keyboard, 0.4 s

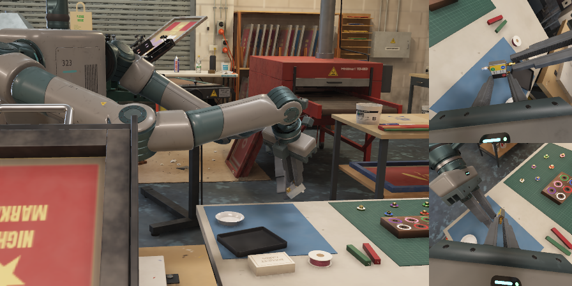R 218 361 1242, 23 82 53, 73 22 -65, 13. L 199 412 1280, 0 79 -62, -46 -55 -70, 40. Camera 502, 0 21 98, 100 -2 0

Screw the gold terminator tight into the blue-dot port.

R> a3 f3 s2 i10 e3 l9 L> x40
